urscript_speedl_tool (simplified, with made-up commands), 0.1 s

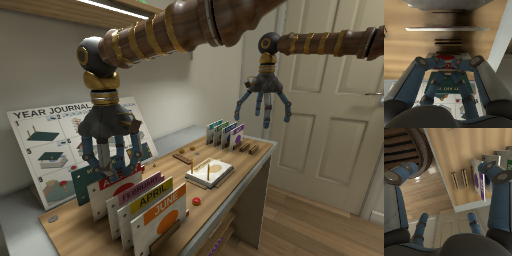R 292 182 724, 0 100 0, 19 0 98, 178, tips 0 -99 179, 99 0 179, 0 99 179, -99 0 179. L -204 248 417, 0 100 0, 12 0 -99, 29, tips 0 24 179, 23 0 180, 0 -25 179, -25 0 179. Base. Camera 1168, 0 30 95, 100 1 0

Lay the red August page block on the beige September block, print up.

right: speedl(in_tool([0.000, 0.000, 0.000, 0.00, 0.00, 0.00]), a=5)
right: rq_move(23)
right: set_thumb([0.000, 0.000, 0.000])
right: set_index([0.000, 0.000, 0.000])
right: set_middle([0.000, 0.000, 0.000])
right: set_ring([0.000, 0.000, 0.000])
left: speedl(in_tool([0.005, 0.002, 0.020, 0.00, 0.00, 0.00]), a=5)
left: rq_move(229)
left: set_thumb([0.000, -0.016, 0.000])
left: set_index([-0.017, 0.000, 0.001])
left: set_middle([0.000, 0.013, 0.001])
left: set_ring([0.023, 0.000, 0.001])
set_base([0.000, 0.000, 0.00])
